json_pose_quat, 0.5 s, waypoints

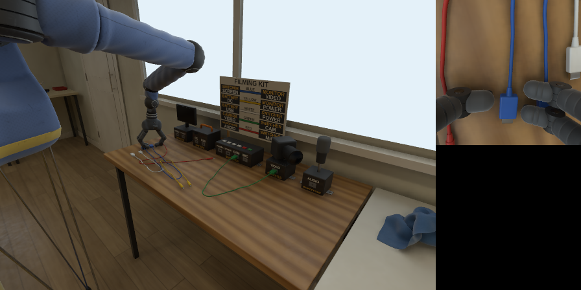R 768 56 4, -8 7 -99, -78 62 11, 31, tips 0 -27 158, 15 26 160, -15 25 159. Base. Camera -228 -840 540, 84 39 -38, 42 -91 -1
{"arm": {"position": [0.768, 0.056, 0.004], "rotation": [0.021, 0.435, -0.899, -0.050], "gripper": 0.031, "thumb": [0.000, -0.027, 0.158], "index": [0.015, 0.026, 0.160], "middle": [-0.015, 0.025, 0.159]}, "base": [0.000, 0.000, 0.000]}

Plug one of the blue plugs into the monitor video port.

{"arm": {"position": [0.766, 0.056, -0.004], "rotation": [0.022, 0.436, -0.898, -0.049], "gripper": 0.019, "thumb": [0.000, -0.023, 0.159], "index": [0.015, 0.017, 0.160], "middle": [-0.015, 0.018, 0.160]}}
